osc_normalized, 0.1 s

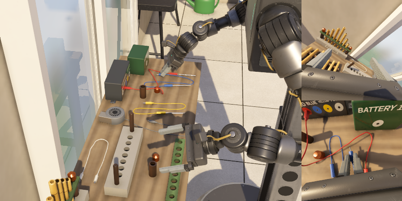R 465 -379 34, 54 10 -84, 17 -98 0, 11. L 370 478 354, 94 1 -34, 14 -92 35, 110. Base. Camera 288 1345 1221, 11 -78 -62, -99 -14 0

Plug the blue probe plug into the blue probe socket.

[0.029, 0.028, 0.069, 0.002, -0.002, -0.005, 1.00, 0.000, 0.000, 0.000, 0.000, 0.000, 0.000, -1.00, 0.000, 0.000, 0.000]
